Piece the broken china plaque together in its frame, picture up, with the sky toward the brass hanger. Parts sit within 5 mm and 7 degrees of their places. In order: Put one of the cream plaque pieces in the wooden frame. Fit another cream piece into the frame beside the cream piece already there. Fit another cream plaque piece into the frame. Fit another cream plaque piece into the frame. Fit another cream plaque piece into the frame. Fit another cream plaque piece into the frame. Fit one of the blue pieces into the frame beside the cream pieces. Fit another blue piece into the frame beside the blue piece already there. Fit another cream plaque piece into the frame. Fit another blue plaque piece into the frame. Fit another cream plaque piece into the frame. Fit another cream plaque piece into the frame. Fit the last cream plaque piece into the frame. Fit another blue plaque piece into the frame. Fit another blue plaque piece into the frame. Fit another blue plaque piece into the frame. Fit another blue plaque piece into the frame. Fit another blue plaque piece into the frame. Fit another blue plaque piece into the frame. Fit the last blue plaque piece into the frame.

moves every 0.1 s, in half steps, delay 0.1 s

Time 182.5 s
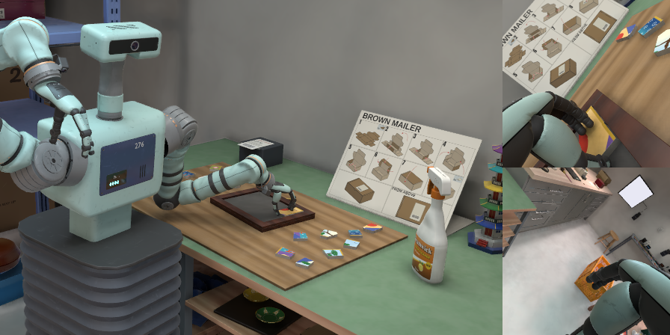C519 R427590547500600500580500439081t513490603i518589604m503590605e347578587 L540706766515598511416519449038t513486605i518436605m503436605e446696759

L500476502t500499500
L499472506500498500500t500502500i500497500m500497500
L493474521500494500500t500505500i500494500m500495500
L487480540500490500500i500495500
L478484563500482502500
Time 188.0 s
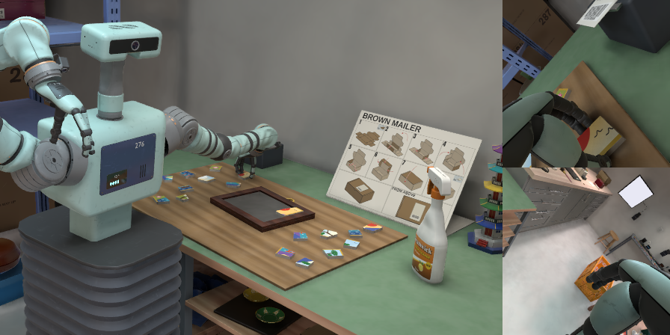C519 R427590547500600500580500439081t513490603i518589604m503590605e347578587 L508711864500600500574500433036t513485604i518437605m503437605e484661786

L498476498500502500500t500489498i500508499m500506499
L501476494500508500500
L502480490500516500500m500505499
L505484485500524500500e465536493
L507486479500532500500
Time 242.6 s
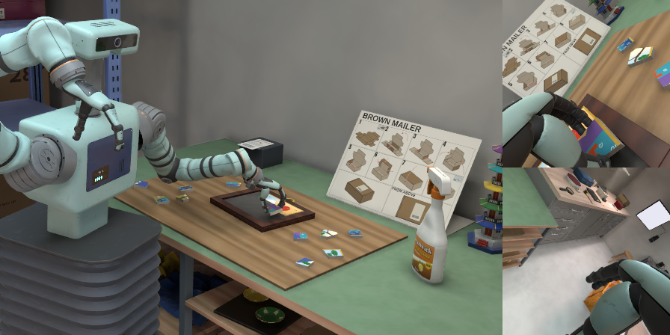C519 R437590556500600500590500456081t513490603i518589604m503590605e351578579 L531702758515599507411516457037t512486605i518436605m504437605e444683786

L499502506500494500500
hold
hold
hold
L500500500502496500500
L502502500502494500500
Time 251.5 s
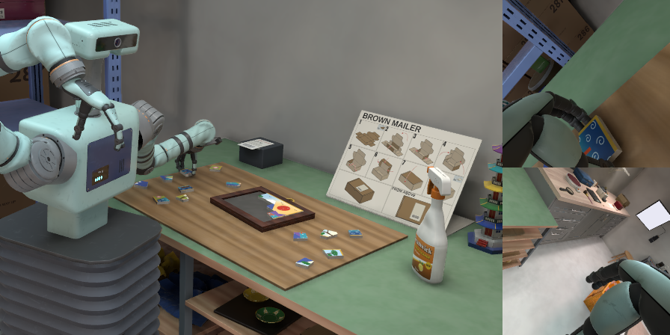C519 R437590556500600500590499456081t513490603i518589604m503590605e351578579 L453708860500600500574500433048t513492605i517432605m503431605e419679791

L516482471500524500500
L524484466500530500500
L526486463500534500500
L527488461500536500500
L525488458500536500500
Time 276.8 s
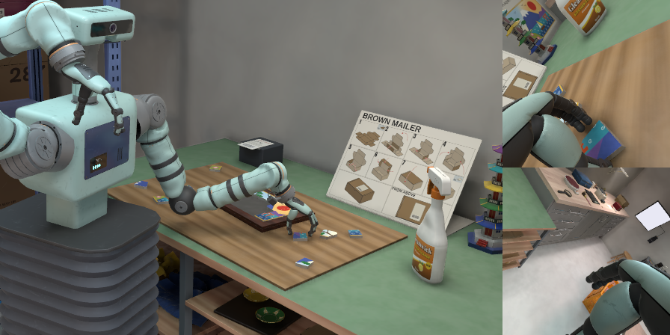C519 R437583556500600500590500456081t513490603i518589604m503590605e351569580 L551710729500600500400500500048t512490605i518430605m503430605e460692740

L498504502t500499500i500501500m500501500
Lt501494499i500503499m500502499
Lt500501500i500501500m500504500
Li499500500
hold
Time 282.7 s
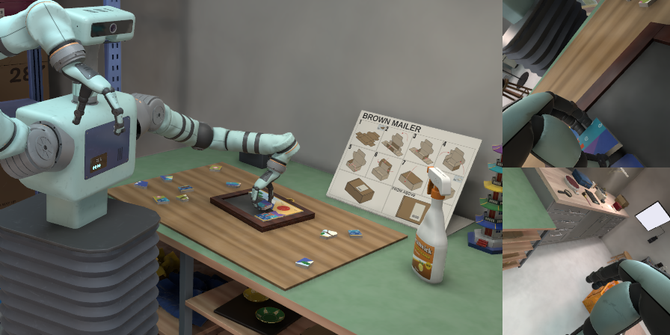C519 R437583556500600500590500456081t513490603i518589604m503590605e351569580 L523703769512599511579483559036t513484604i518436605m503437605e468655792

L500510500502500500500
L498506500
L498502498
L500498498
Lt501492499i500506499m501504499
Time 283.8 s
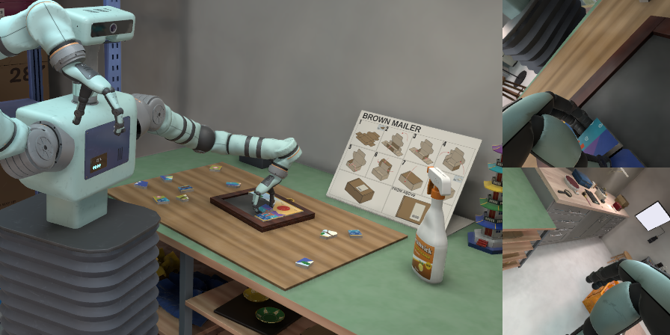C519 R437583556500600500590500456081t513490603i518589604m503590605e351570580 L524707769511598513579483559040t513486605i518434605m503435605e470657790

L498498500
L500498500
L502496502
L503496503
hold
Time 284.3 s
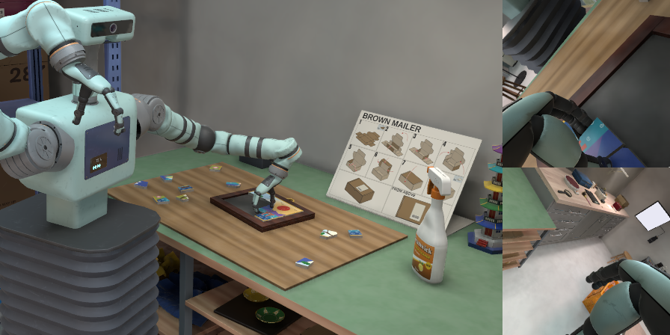C519 R437583556500600500590500456081t513490603i518589604m503590605e351570580 L524707769511598513579483559043t513488605i518433605m503433605e470656790

L502496500
hold
L498496500
hold
hold
L497490497
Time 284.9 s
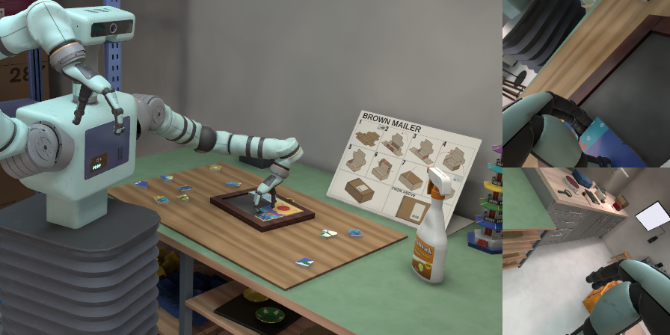C519 R437583556500600500590500456081t513490603i518589604m503590605e351570580 L525707769511598513579483559043t513488605i518433605m503433605e471656789

L495482497
L494478501500498500500
L491476502500496500500t500503500i500498500m500498500
L480478508500490500500t500504500i500496500m500496500
L466482515500482500500t500504500
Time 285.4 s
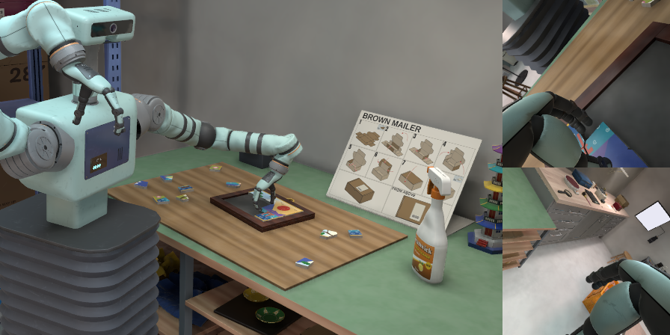C519 R437583556500600500590500456081t513490603i518589604m503590605e351569580 L524702769511598514577483561045t513489605i518432605m503432605e468653793

L454486525498474502500i500498500
L442488531495466503500e436496533
L438492532493464503500e426502531
L436494533493464503500e424500529
L438494534491464504500e421500524
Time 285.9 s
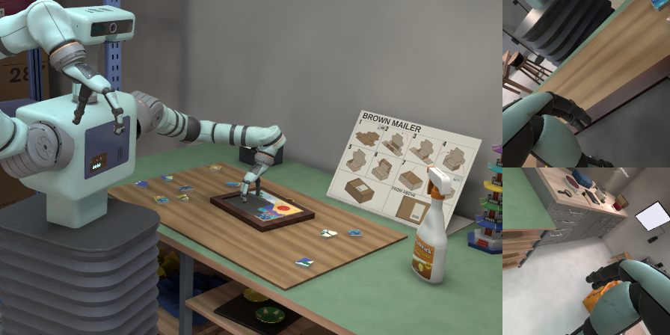C519 R437583556500600500590500456081t513490603i518589604m503590605e351570580 L510700777506599513557486581051t513492605i518429605m503429605e450652802

L438494532491464504500e423502516
L438496532491464504500
L438496532489464502500
L436498531489464502500
L436498531492464500500
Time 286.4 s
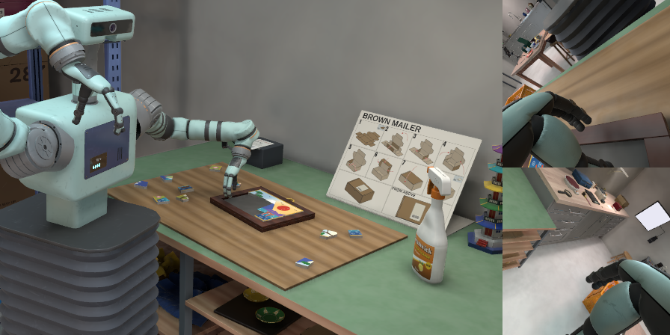C519 R437583556500600500590500456081t513490603i518589604m503590605e351569580 L492699786501600504525496597051t513492605i518429605m503429605e427652805

L436498531494464501500
L436498531496464501500e418508483
L436498533498462502500
L436500531500462500500
L436500531500464500500
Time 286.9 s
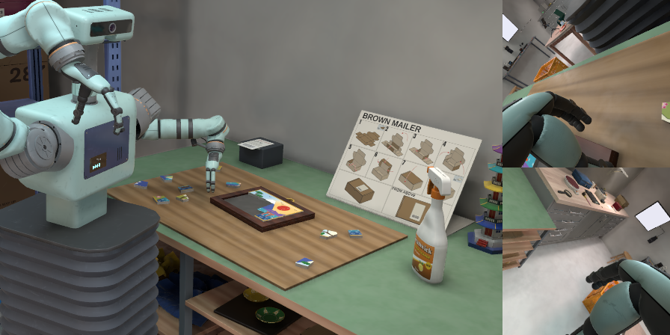C519 R437583556500600500590499456081t513490603i518589604m503590605e351569580 L476699794500600500493500600051t513492605i518429605m503429605e408653801

L436500531500464502500
L436500531500462502500
L438500532500462500500e439504460
L438500532502464500500e446514454
L438500532502464500500e455522450
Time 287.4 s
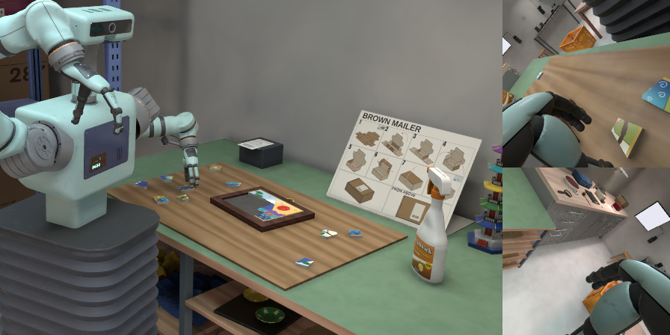C519 R437583556500600500590499456081t513490603i518589604m503590605e351569580 L458699804500600499457501590051t513492605i518429605m503429605e388653792

L436502531500462502500e461514455
L436502531500462502500e465516454
L438502532500464500500e471520453
L438504532500464500500e474512458
L438504532500462502500e475504464
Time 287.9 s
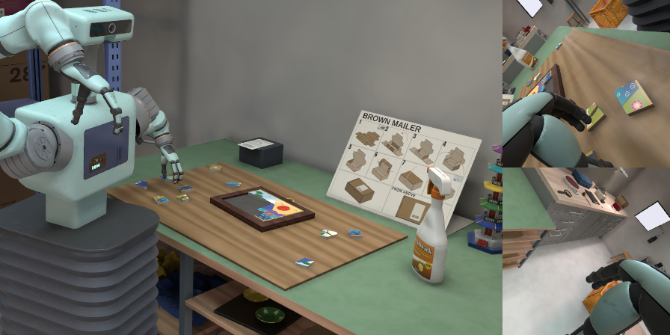C519 R437583556501600500590499456081t513490603i518589604m503590605e351570580 L440700813501600499428501569051t513492605i518429605m503429605e377658779

L438504532500462502500
L438504532502464500500
L440504532502464500500
L445506529500466502500
L449508526500470502500
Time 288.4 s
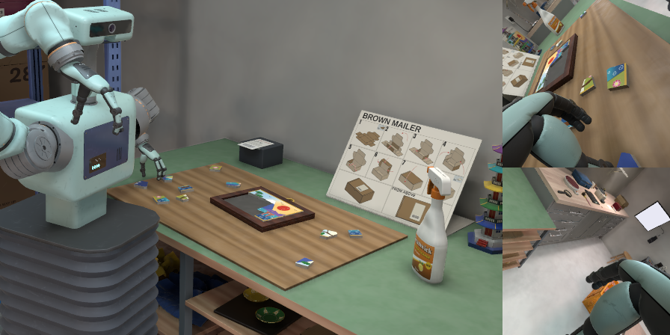C519 R436583556501600500590499456081t513490603i518589604m503590605e351570580 L423702822501600500408501540051t513492605i518429605m503429605e371659770

L465508519502478500500
L479508510502486500500
L493504505
hold
hold
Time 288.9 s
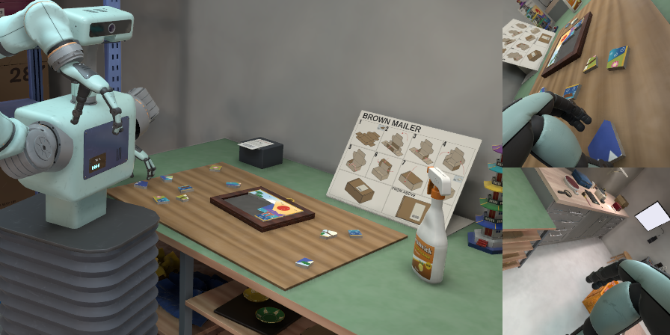C519 R436583556501600500590499456081t513490603i518589604m503590605e351570580 L414704826500600500403501522051t513492605i518429605m503429605e369659766

hold
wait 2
L504498499e504506499
L506498499
L504498501
hold
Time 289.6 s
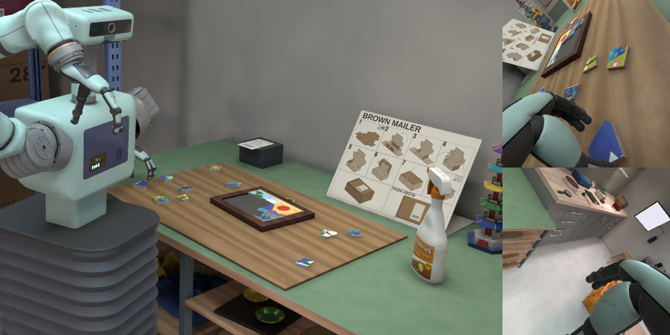C519 R436583556501600500590499456081t513490603i518589604m503590605e351569580 L414705826500600500403500522051t513492605i518429605m503429605e370660766

hold
L504512499
L506524499
L506526499
L504522501t500497500i500502500m500503500
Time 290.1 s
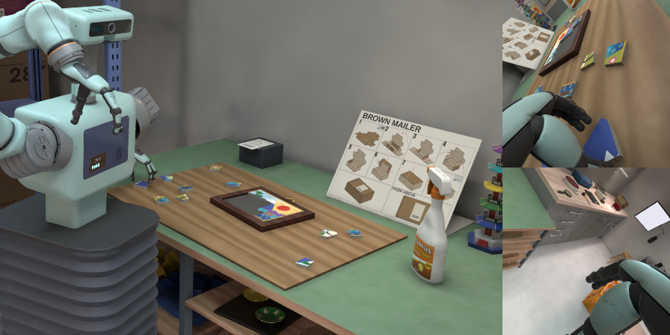C519 R436583556501600500590499456081t513490603i518589604m503590605e351569580 L415708826500600500403501522051t513492605i518429605m503429605e371661766

L502514500t500492500i500508500m500509500
Lt500498500i500501500m500501500
L500500498t500494499i500504499m500502499
Lt501491499i500505499m500501499
L502498500t501489498i500508499m500504499
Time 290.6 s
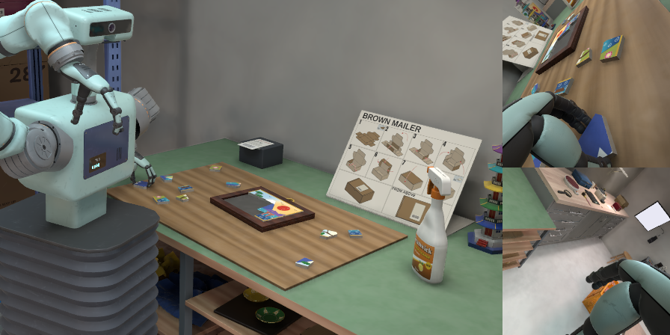C519 R436583556501600500590499456081t513490603i518589604m503590605e351569580 L415711826500600500403500522042t513487604i518433605m503433605e372663766

Lt501490499m500504500
L502496500t501490499i500509499
L504486499m500503500
L507474497500502500500
L516474493500508500500t501489498i499509499
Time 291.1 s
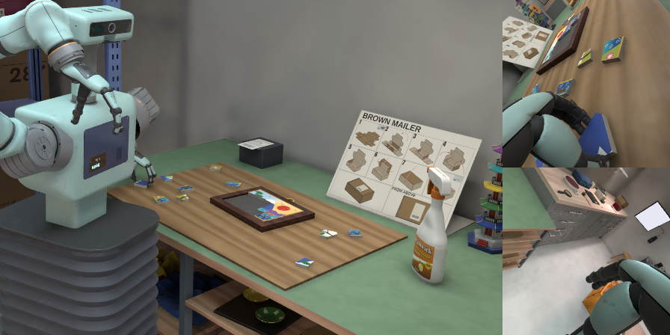C519 R436583556501600500590499456081t513490603i518589604m503590605e351569580 L415709826500600500403500523038t513486604i518434605m503437605e371662766

L529478490500516500500
L544480485500524500500
L559480480500530500500e515498528
L567484475498534502500e520500531
L569486476498536500500e523498536
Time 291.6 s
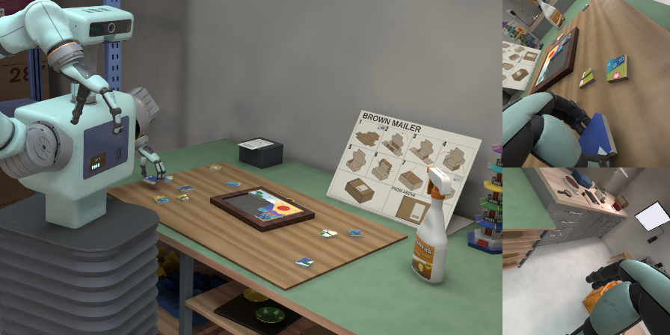C519 R436583556501600500590499456081t513490603i518589604m503590605e351569580 L428704821500600500411500546038t513485604i518434605m503437605e374660772

L569488476500538500500e527500536
L569488474500538500500
L569488474500536500500
L569490474500536500500
L569492474500536498500
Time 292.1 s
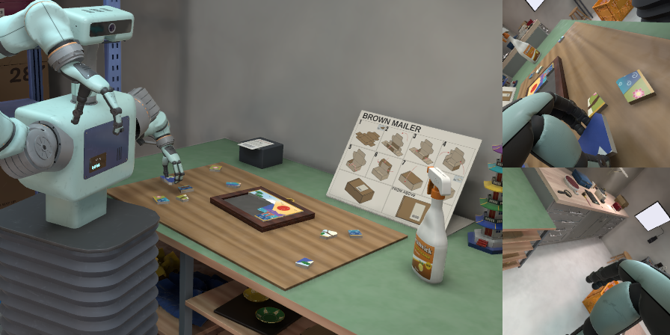C519 R437583556501600500590499456081t513490603i518589604m503590605e351569580 L446702814499600500433499574038t513485604i518434605m503437605e383659783

L571492474498536498500
L569494474498538500500e555502540
L569494474500538500500e560502537
L569492474500536500500e562500536
L569494476500536500500
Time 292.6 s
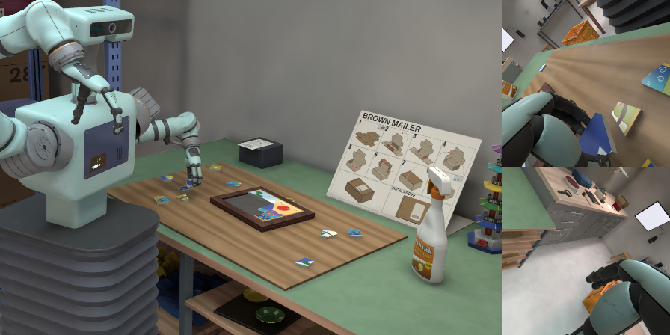C519 R437583556501600500590499456081t513490603i518589604m503590605e351569580 L466700807500600500463500593038t513485604i518434605m503437605e398659794

L569494476500536500500
L567494473500536498500
L567496473500536498500
L567496473502536500500
L567494473506536499500
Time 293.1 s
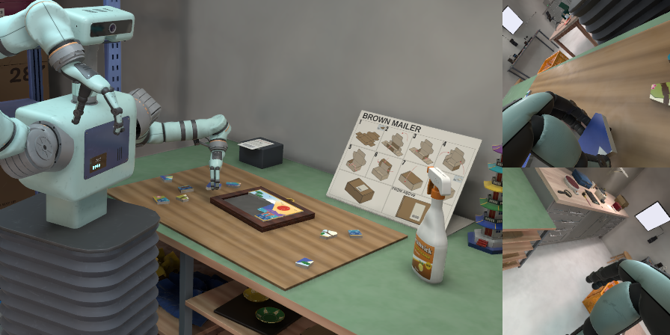C519 R437583556500600500590499456081t513490603i518589604m503590605e351570580 L484700800499600500498500600038t513485604i518434605m503437605e419657802

L567494473509536498500e580498507
L565496473509536498500e580500501
L563498473509536498500t500490498e578496496
L563498473509534496500e577496492
L563498474509534496500e574498487
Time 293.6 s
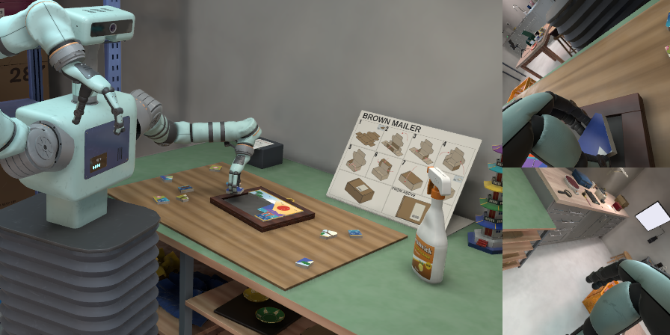C519 R437583556500600500590499456081t513490603i518589604m503590605e351569580 L503700793502600508532491594038t512486604i518434605m503437605e441656802

L563500474509536496500
L563500474507536495500
L558502476505532495500
L549504480505526497500
L534504485503520497500e538496484
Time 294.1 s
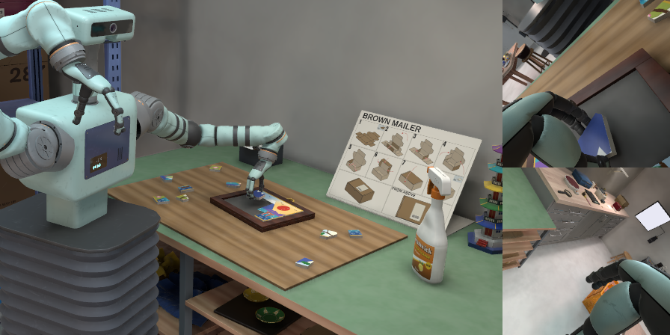C519 R437583556500600500590500456081t513490603i518589604m503590605e351569580 L518702787508599512558485580038t512486604i518434605m503437605e458655797

L521504490500514498500e524494491
L509502496
hold
hold
hold
hold
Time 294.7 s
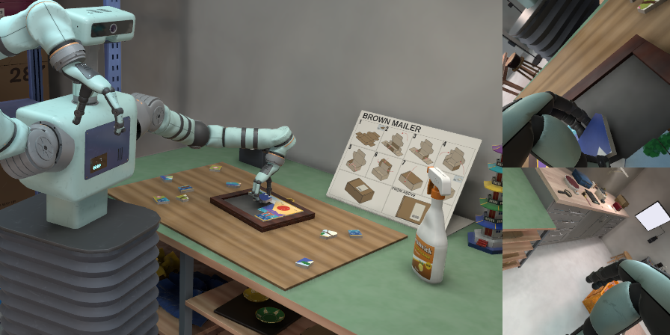C519 R437583556500600500590500456081t513490603i518589604m503590605e351570580 L523703785510599512564484575038t512486604i518434605m503437605e464654794

hold
L496496499
L494496501
hold
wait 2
L500500498500496498500t502490499m500503499
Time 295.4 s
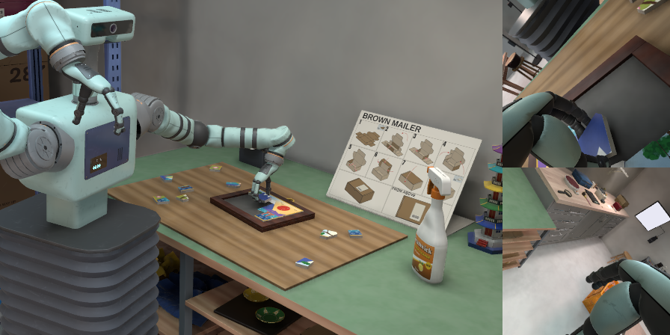C519 R437583556500600500590500456081t513490603i518589604m503590605e351570580 L522703785510599512564484575038t512486604i518434605m503437605e464654795

L503502497500494498500
L500504498
L500508500
L498508500
L498508500
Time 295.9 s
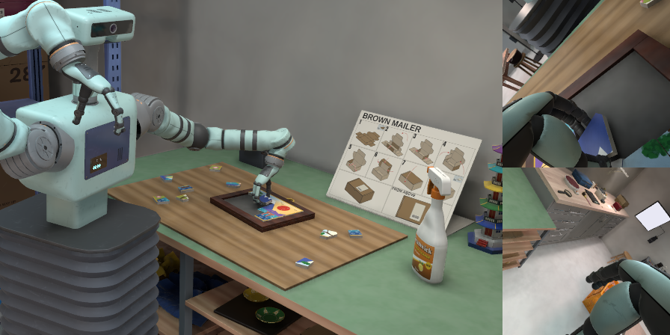C519 R437583556500600500590500456081t513490603i518589604m503590605e351570580 L523705785510599513562484577038t513486604i518434605m503437605e464656794

L498506500
L500502498
hold
Lt500492499i500506499m500502499
Lt500497500i500502500m500501500
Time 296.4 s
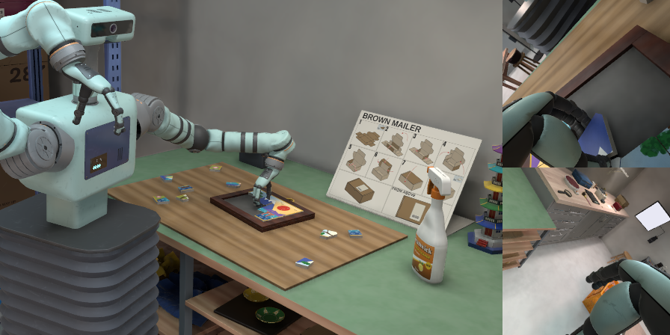C519 R437583556500600500590500456081t513490603i518589604m503590605e351570580 L523707785510599513562484577038t513486604i518434605m503437605e464657793

Lt500501500i500499500m500499500
Lt500501500i500499500m500498500
Lt500502500i500498500m500498500
Lt500502500i500498500m500497500
Lt500502500m500497500
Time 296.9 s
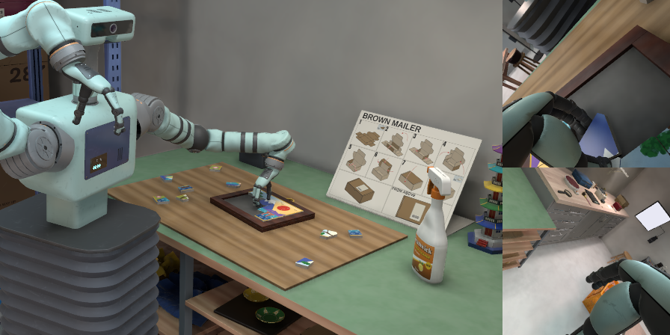C519 R437583556500600500590500456081t513490603i518589604m503590605e351570580 L523707785510599513562484577042t513488604i518432605m503435605e464657793

Li499500500
L500496500i500501500m500498501
hold
L502496502
hold
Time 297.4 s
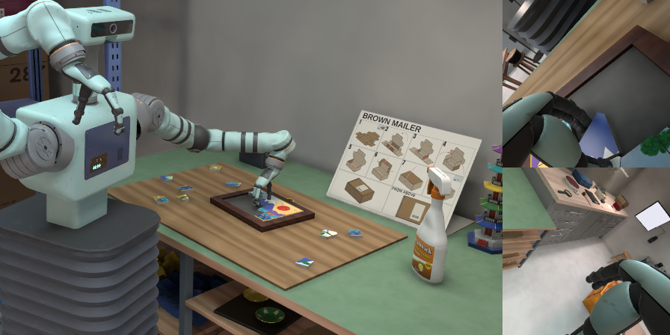C519 R437583556500600500590500456081t513490603i518589604m503590605e351570580 L524707785510599513562484577046t513490604i518432605m503432605e465657793

L500496502
hold
hold
hold
L497490497
L495484495
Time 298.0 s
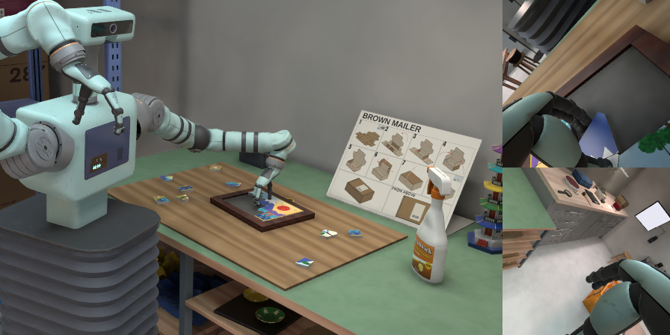C519 R437583556500600500590500456081t513490603i518589604m503590605e351570580 L524706785510599513562484577046t513490604i518432605m503432605e465657793

L497478495500498500500
L499474494500496500500t500499500
L504476480500490500500i500501500m501501500
L510482463498482500500
L516484446496476501500
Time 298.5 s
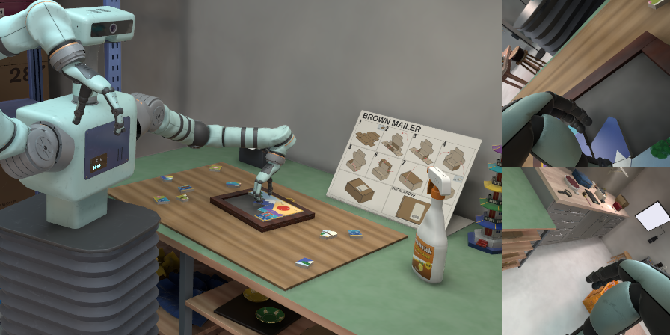C519 R437583556500600500590500456081t513490603i518589604m503590605e351570580 L524702783510599513559484579045t513489604i518432605m503432606e465654794

L518488434493470503500
L519490428491466504500
L520492425489464506500e511524478
L520494426487464505500
L520494426487466503500
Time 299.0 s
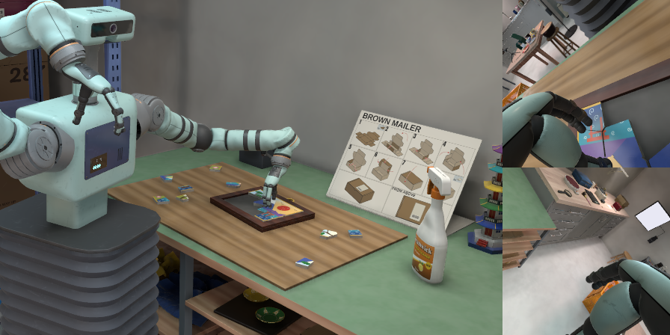C519 R437583556500600500590500456081t513490603i518589604m503590605e351569580 L530699763502600508531492595044t513489604i518433605m504432606e468658789

L518496424489466502500
L518498424492464500500
L521498423494462499500
L521496423496462499500e503534468
L519498422498464498500
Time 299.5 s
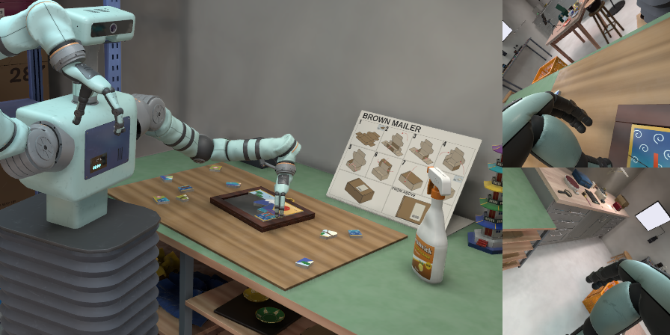C519 R437583556500600500590500456081t513490603i518589604m503590605e351570580 L535699743499600501501499600044t513489604i518433605m504432606e469664784

L521500421498464498500
L521500421498462500500
L519500420498462498500
L519500420500464498500
L521500423500464500500e517524450
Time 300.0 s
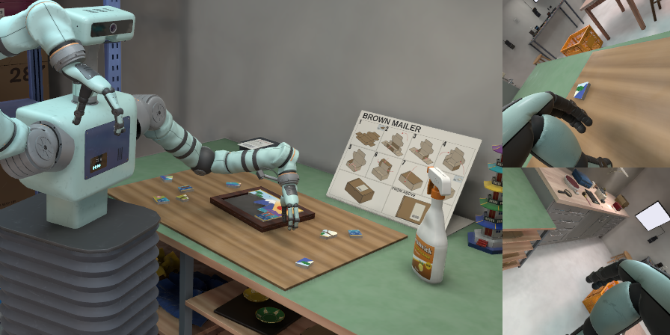C519 R437583556500600500590500456081t513490603i518589604m503590605e351569580 L542700719499600500462500593044t513489604i518433605m504432606e473672772

L521502423498462498500
L519504420500462498500
L519504420500464498500
L521506423500464498500
L519508430500468500500
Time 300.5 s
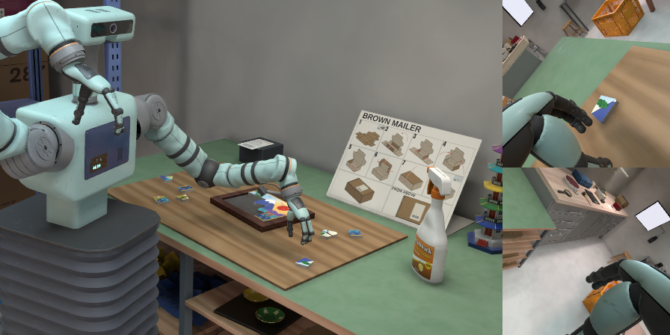C519 R437583556500600500590500456081t513490603i518589604m503590605e351570580 L548701697500600500432500574044t513489604i518433605m504432606e479677756

L514508442500472498500
L509510459500480498500
L505508475498488498500
L502504490
L498500500500498500500
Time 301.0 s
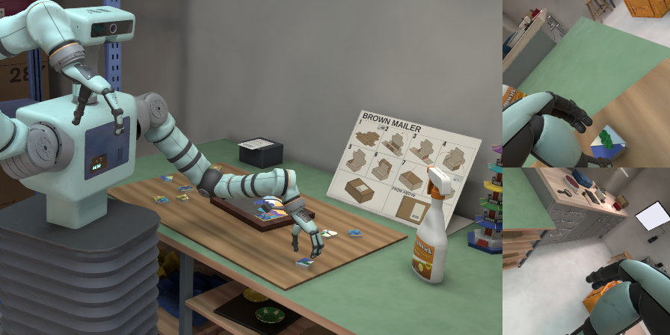C519 R437583556500600500590500456081t513490603i518589604m503590605e350570580 L551704684500600500419500559044t513489604i518433605m504432606e480679746

L498498502
hold
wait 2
L499498504
hold
L499498504
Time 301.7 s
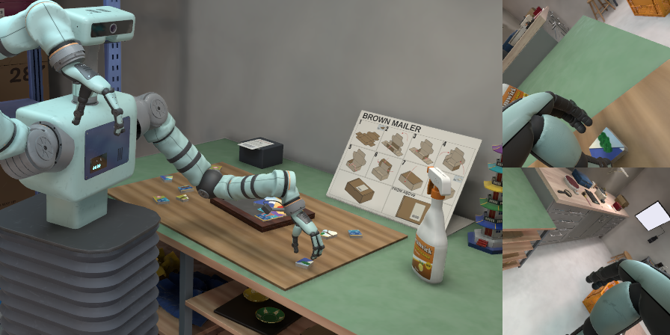C519 R437583556500600500590500456081t513490603i518589604m503590605e351570580 L551705684500600500419500558044t513489604i518433605m504432606e480679746

hold
hold
hold
L500512502
L502524500
L502526500
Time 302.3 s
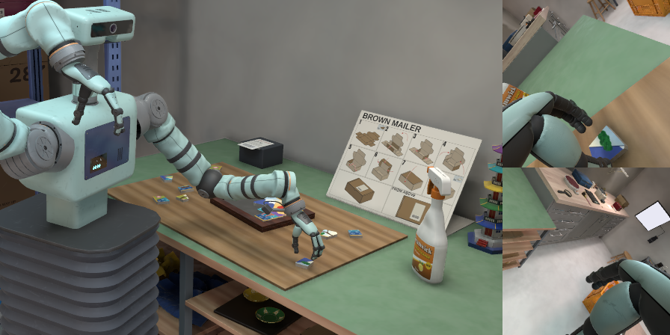C519 R437583556500600500590500456081t513490603i518589604m503590605e351570580 L551707684500600500419500558044t513489604i518433605m504432606e480680746

L500522502t500497500i500503500m500503500
L497512503t500492500i500508500m500509500
L500504502t500498500i500501500m500501500
Lt500494499i500503499m500502499
Lt500501500i500501500m500504500
